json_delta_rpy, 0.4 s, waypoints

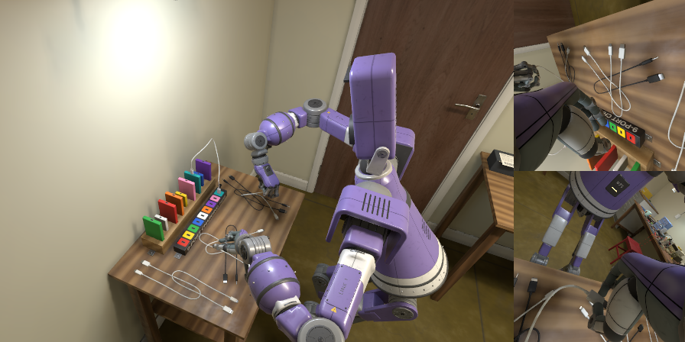R 416 -46 148, 8 12 -99, -90 43 -2, 4, tips 19 32 107, 18 59 108, 7 45 63, -10 43 56. L 465 249 165, 88 6 -48, 21 85 49, 20, tips 15 -29 124, 24 -64 125, 6 -64 125, -10 -41 66. Base. Camera 182 803 1049, 24 -71 -66, -92 -38 8

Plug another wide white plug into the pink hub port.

{"right": {"position": {"x": 9.2, "y": -2.2, "z": 41.3}, "rotation": {"roll": 9.3, "pitch": -3.6, "yaw": -27.6}, "grip": 0.00, "thumb": {"thumb_x": 1.2, "thumb_y": 16.1, "thumb_z": -9.2}, "index": {"index_x": 3.1, "index_y": -14.7, "index_z": -9.0}, "middle": {"middle_x": 0.0, "middle_y": 0.0, "middle_z": -0.1}, "ring": {"ring_x": 0.0, "ring_y": -0.2, "ring_z": 0.4}}, "left": {"position": {"x": 0.0, "y": 0.1, "z": 0.3}, "thumb": {"thumb_x": 0.1, "thumb_y": -0.2, "thumb_z": 0.0}, "index": {"index_x": 0.0, "index_y": 0.3, "index_z": 0.0}, "middle": {"middle_x": 0.0, "middle_y": 0.3, "middle_z": 0.0}, "ring": {"ring_x": 0.0, "ring_y": 0.0, "ring_z": 0.1}}}
